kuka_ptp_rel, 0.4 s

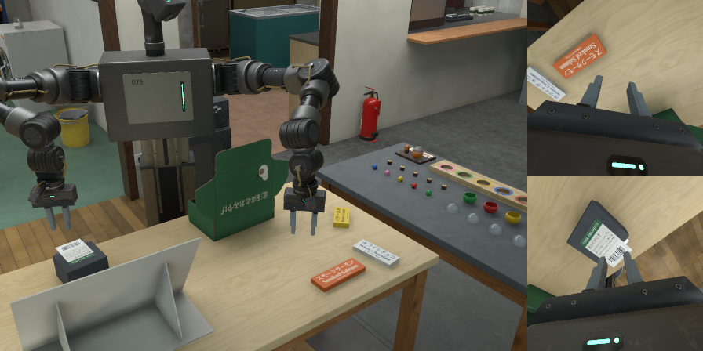R joints 108 43 -121 121 -68 2 -10, 445 -301 170, 0 0 -100, -9 -100 0, 30. L joints 105 36 -126 79 -65 17 -65, 594 372 168, 0 0 -100, -32 -95 0, 44. Torso joints 783. Base. Camera 1727 40 916, -88 17 -44, 19 98 0

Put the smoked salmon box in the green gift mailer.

R: PTP_REL {A1 -0.04, A2 0.23, A3 -0.06, A4 -0.05, A5 0.07, A6 -0.04, A7 -0.28}
L: PTP_REL {A1 -5.81, A2 2.13, A3 -0.34, A4 -15.39, A5 0.38, A6 2.85, A7 -49.33}
L: GRIP(84.0)
